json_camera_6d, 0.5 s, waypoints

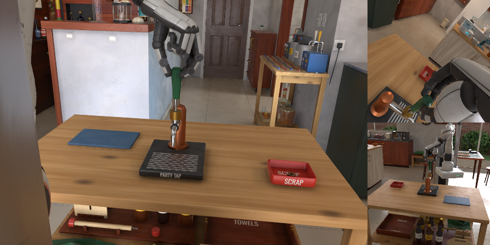R -22 -142 839, -3 94 35, 100 4 -1, 20, tips 20 47 176, 34 89 178, 9 87 177, -14 61 80, -31 60 72. Camera 443, 3 -94 -34
{"arm": {"position": [-0.022, -0.142, 0.839], "rotation": [0.020, -0.350, 0.937, 0.999, 0.038, -0.007], "gripper": 0.020, "thumb": [0.020, 0.047, 0.176], "index": [0.034, 0.089, 0.178], "middle": [0.009, 0.087, 0.177], "ring": [-0.014, 0.061, 0.080], "little": [-0.031, 0.060, 0.072]}}

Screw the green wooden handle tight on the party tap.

{"arm": {"position": [-0.022, -0.144, 0.841], "rotation": [0.632, -0.243, 0.736, 0.774, 0.234, -0.588], "gripper": 0.005, "thumb": [0.024, 0.062, 0.171], "index": [0.032, 0.080, 0.175], "middle": [0.009, 0.081, 0.174], "ring": [-0.014, 0.061, 0.079], "little": [-0.031, 0.059, 0.072]}}
